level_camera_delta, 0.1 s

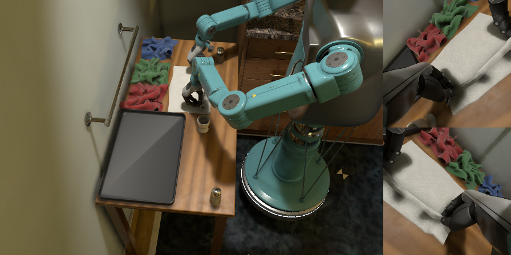R 49 1074 1120, 43 90 -4, -90 43 9, 0, tips 15 43 122, 20 55 124, 4 53 123. L 30 1076 921, 42 91 -4, 90 -42 -9, 0, tips 16 -43 123, 22 -56 126, 4 -51 123. Base. Camera 1107, 0 81 59, 100 0 0

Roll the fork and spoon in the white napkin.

R500500500t502514494i499490496m500498499 L500500500t501485494i498515494m500501499
